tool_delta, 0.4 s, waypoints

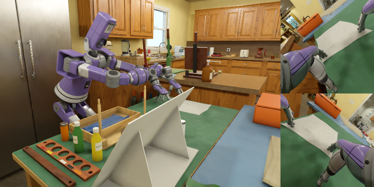R 161 407 1267, -3 100 3, 78 4 -62, 96, tips 15 -12 123, 24 106 124, 6 108 125, -10 40 66. L 280 407 1425, -3 100 3, -78 -4 62, 96, tips 15 12 123, 24 -106 124, 6 -110 125, -10 -41 66. Base. Camera 424, 0 26 97, 100 -1 0

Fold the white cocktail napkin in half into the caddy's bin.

R498473504502500499493t500500499i500500500m500490502r500500500 L501527505498501499494t500500500i500500500m501512501r500500500 B500500500
